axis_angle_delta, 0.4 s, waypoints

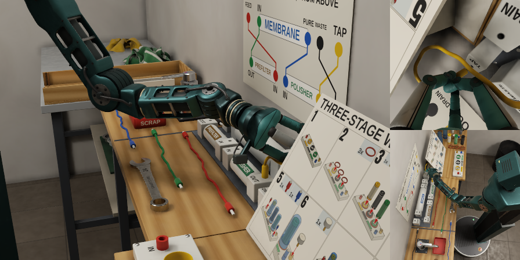R 469 -559 122, 62 -63 -47, 51 78 -36, 7, tips 0 -7 153, -13 -7 128, -12 7 153. Base. Camera -184 -1300 538, 44 83 -34, 88 -48 -3

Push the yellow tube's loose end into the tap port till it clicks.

position: 0.5 0.4 -0.4; rotation: -0.36 -0.93 -0.08 0.1; gripper: 0.8; thumb: 0.0 2.3 -1.5; index: 0.1 0.0 0.1; middle: 1.8 -1.0 -1.2
base: 0.0 0.0 0.0
